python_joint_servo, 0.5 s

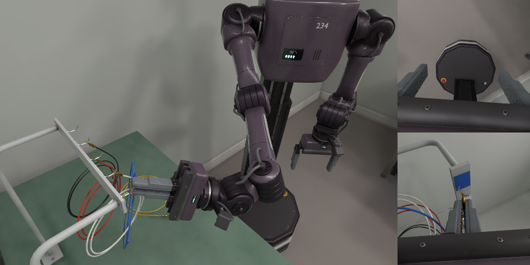R joints 56 -11 18 36 70 41 95, 687 -433 367, 24 -90 35, -29 28 91, 5. L joints -4 2 -32 119 -1 -115 32, 357 48 119, 0 0 -100, 0 -100 0, 110. Torso joints 793. Camera 1002 -313 741, -79 -3 -61, -5 100 2
right.servo_j([0.974, -0.185, 0.319, 0.623, 1.219, 0.714, 1.662])
right.gripper.move(0.005)
left.servo_j([-0.064, 0.032, -0.551, 2.085, -0.016, -2.006, 0.565])
left.gripper.move(0.110)
torso.move(0.793)

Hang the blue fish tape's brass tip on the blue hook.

right.servo_j([0.957, -0.184, 0.301, 0.648, 1.218, 0.696, 1.655])
right.gripper.move(0.000)
